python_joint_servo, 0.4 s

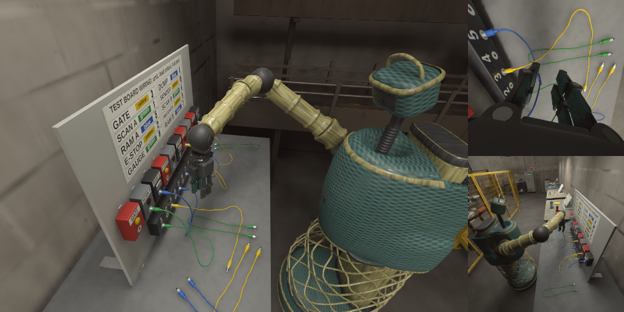R joints 123 16 70 94 -59 -76 11, 713 112 203, 4 5 -100, -85 53 0, 33. Torso joints 487. Base. Camera 539 746 831, 6 -81 -58, -100 -10 2
arm.servo_j([2.145, 0.282, 1.221, 1.633, -1.038, -1.329, 0.196])
arm.gripper.move(0.033)
torso.move(0.487)
base.move(0.000, 0.000, 0.000)

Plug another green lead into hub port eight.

arm.servo_j([2.079, 0.325, 1.322, 1.730, -1.073, -1.377, -0.339])
torso.move(0.486)
